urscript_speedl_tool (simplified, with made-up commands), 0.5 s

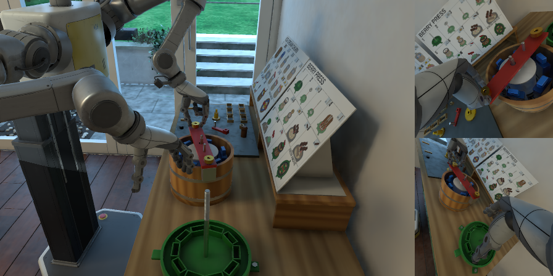R -100 406 542, 0 100 0, 78 0 63, 104, tips 9 -10 133, 25 112 135, 6 113 135, -11 113 131. L -31 473 930, 0 100 0, -99 0 14, 11, tips 15 -31 134, 17 -68 135, 7 -48 78, -11 -44 69. Base. Camera 1463, 1 50 87, 100 -2 0

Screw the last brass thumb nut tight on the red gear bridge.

right: speedl(in_tool([0.000, 0.000, 0.000, 0.00, 0.00, 0.00]), a=5)
right: rq_move(0)
right: set_thumb([0.000, 0.000, 0.000])
right: set_index([0.000, 0.000, 0.000])
right: set_middle([0.000, 0.000, 0.000])
right: set_ring([0.000, 0.000, 0.000])
left: speedl(in_tool([-0.001, 0.000, 0.000, 0.00, 0.00, 0.00]), a=5)
left: rq_move(255)
left: set_thumb([0.000, -0.004, -0.001])
left: set_index([0.002, 0.005, -0.001])
left: set_middle([0.000, -0.001, -0.007])
left: set_ring([0.000, -0.002, -0.010])
set_base([0.000, 0.000, 0.000])
